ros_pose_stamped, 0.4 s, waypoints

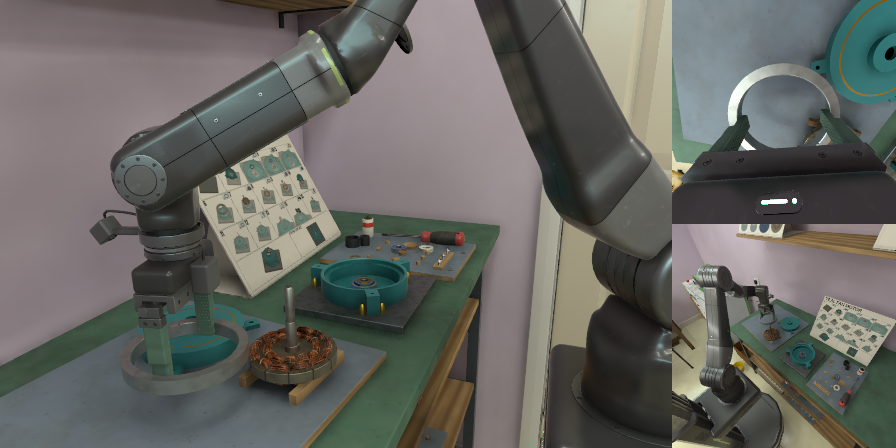R 574 224 95, 0 0 -100, 24 -97 0, 103. Base. Camera 187 648 403, 39 -88 -28, -92 -40 -3
pose: {position: {x: 0.5741, y: 0.2239, z: 0.0948}, orientation: {x: -0.993, y: -0.121, z: 0.001, w: 0.001}}
gripper: {position: 0.1030}
base: {forward: 0.0000, left: 0.0000, turn_left: 0.000}

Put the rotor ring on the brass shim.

pose: {position: {x: 0.6012, y: 0.1136, z: 0.1053}, orientation: {x: -0.993, y: -0.120, z: -0.001, w: 0.000}}
gripper: {position: 0.1098}
base: {forward: -0.0001, left: 0.0000, turn_left: 0.000}
